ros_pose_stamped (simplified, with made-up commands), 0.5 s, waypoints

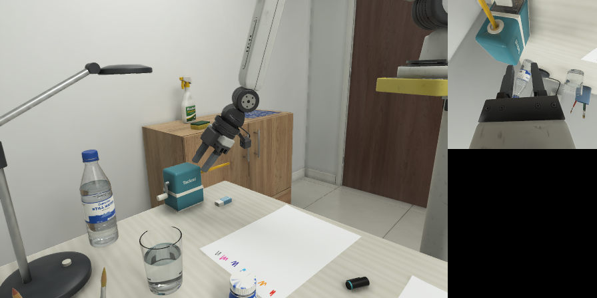R 587 -190 127, 58 -13 -80, -38 83 -41, 28. Camera 719 482 351, -26 -93 -27, -96 28 -4
pose: {position: {x: 0.5871, y: -0.1904, z: 0.1269}, orientation: {x: -0.252, y: 0.915, z: -0.146, w: 0.278}}
gripper: {position: 0.0284}

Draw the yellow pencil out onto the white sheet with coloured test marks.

pose: {position: {x: 0.5525, y: -0.2363, z: 0.1289}, orientation: {x: -0.212, y: 0.924, z: -0.015, w: 0.318}}
gripper: {position: 0.0254}
